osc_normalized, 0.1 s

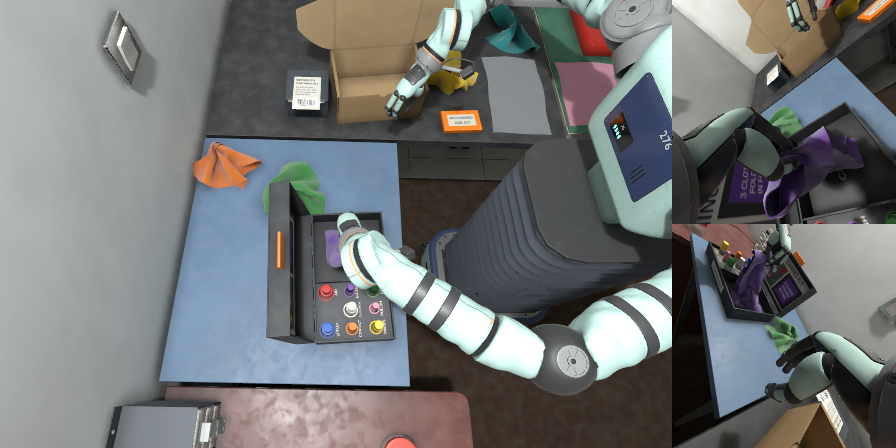R 469 -214 162, 7 5 -100, 82 57 8, 26, tips 13 20 104, 17 59 105, 3 58 105. L 604 114 160, 1 -3 -100, -32 95 -3, 0, tips 12 -24 103, 17 -35 103, 3 -35 104. Base. Camera 647 379 870, -2 -39 -92, -100 1 2

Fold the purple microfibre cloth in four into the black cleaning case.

[0.000, 0.000, 0.000, 0.000, 0.000, 0.000, 0.35, 0.000, 0.000, 0.000, 0.000, 0.000, 0.000, 0.000, 0.000, 0.000, 0.007, -0.050, 0.062, -0.004, 0.001, 0.028, 1.00, 0.000, 0.000, 0.000, 0.000, 0.000, 0.000, 0.000, 0.000, 0.000, 0.000, 0.000, 0.000]
